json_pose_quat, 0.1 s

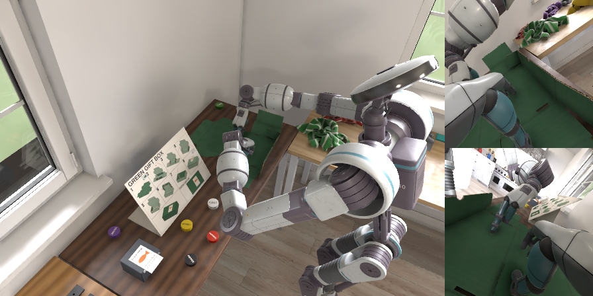R 756 -213 24, -5 16 -99, -19 97 17, 35, tips 21 20 140, 23 96 141, 8 54 93. L 633 -107 16, 0 -1 -100, -13 99 -2, 93, tips 21 22 148, 22 -129 153, 8 -55 93. Base. Camera -74 1025 1361, 44 -57 -69, -79 -62 1
{"right": {"position": [0.756, -0.213, 0.024], "rotation": [0.016, 0.099, -0.991, -0.085], "gripper": 0.035, "thumb": [0.021, 0.020, 0.140], "index": [0.023, 0.096, 0.141], "middle": [0.008, 0.054, 0.093]}, "left": {"position": [0.633, -0.107, 0.016], "rotation": [0.001, -0.065, 0.998, -0.007], "gripper": 0.093, "thumb": [0.021, 0.022, 0.148], "index": [0.022, -0.129, 0.153], "middle": [0.008, -0.055, 0.093]}, "base": [0.000, 0.000, 0.000]}

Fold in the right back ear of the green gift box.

{"right": {"position": [0.760, -0.220, 0.033], "rotation": [0.018, 0.099, -0.991, -0.086], "thumb": [0.021, 0.020, 0.141], "index": [0.023, 0.096, 0.142], "middle": [0.008, 0.053, 0.092]}, "left": {"position": [0.632, -0.102, -0.009], "rotation": [-0.007, -0.066, 0.997, 0.042], "gripper": 0.077, "thumb": [0.020, 0.022, 0.148], "index": [0.023, -0.112, 0.157], "middle": [0.008, -0.054, 0.094]}, "base": [0.000, 0.000, 0.001]}
